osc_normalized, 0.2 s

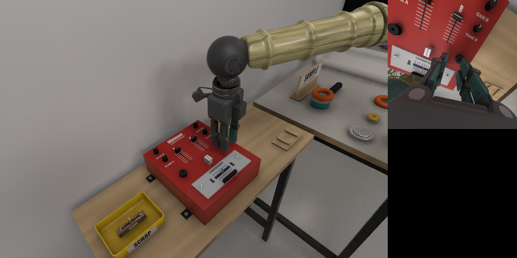R 576 -140 117, 0 0 -100, 33 -95 0, 30. Camera 208 162 564, 66 -37 -65, -54 -84 -6

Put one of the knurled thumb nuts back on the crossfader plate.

[0.077, -0.040, -0.001, -0.004, -0.006, 0.406, 0.47]
